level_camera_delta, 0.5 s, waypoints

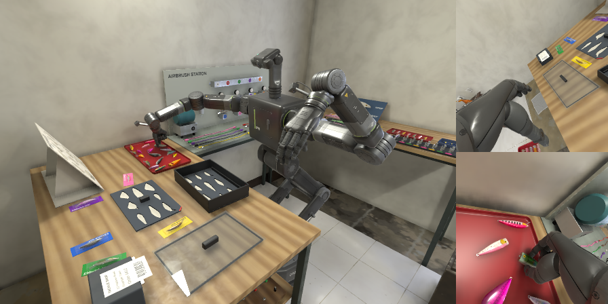R -453 606 1480, 0 100 0, 4 0 100, 8, tips 15 30 124, 15 63 126, 6 44 69, -10 40 61, -21 40 56. L 191 295 656, 0 100 0, 78 0 63, 96, tips 15 12 123, 21 -106 124, 4 -106 125, -13 -107 122, -28 -104 102. Base. Camera 625, 0 41 91, 100 0 0

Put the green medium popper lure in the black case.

R504467495500498500492t501509497i501491498m500500495r500500496l500501496 L500500500500500500500 B500500500
